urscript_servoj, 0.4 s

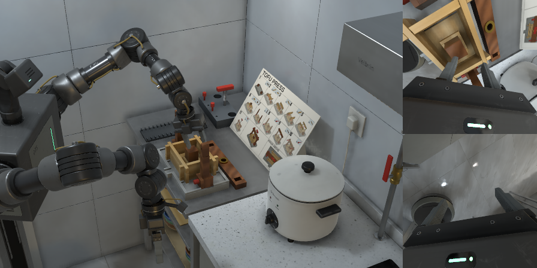R joints 126 17 -130 103 -73 17 150, 547 -265 138, 11 -31 -94, 23 -92 33, 110. L joints 121 32 -119 98 -66 9 -123, 608 262 149, 28 -2 -96, 95 -15 28, 54. Torso joints 649. Base. Camera 777 -1365 1316, -8 82 -56, 100 9 0
servoj([2.1960, 0.2989, -2.2769, 1.7944, -1.2724, 0.3045, 2.6256]) # right
rq_move(0) # right
servoj([2.1048, 0.5508, -2.0756, 1.7075, -1.1598, 0.1652, -2.1550]) # left
rq_move(129) # left
set_torso([0.649])
set_base([0.000, 0.000, 0.0000])

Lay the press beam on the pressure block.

servoj([1.9354, 0.4961, -2.1021, 1.0724, -1.1484, 0.4859, -2.1611]) # left
set_base([0.000, 0.000, -0.0003])
